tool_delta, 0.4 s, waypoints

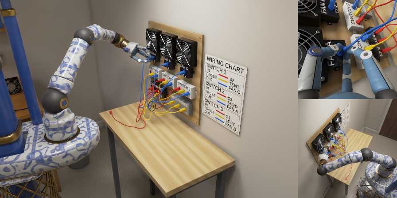R -22 470 1483, 81 45 -38, -28 86 43, 4, tips 0 -20 145, 4 2 146, -5 1 147. Base. Camera 771, -2 44 90, 100 4 0

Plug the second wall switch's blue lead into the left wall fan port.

R494501505500500500550t500536474i458476445m544477444
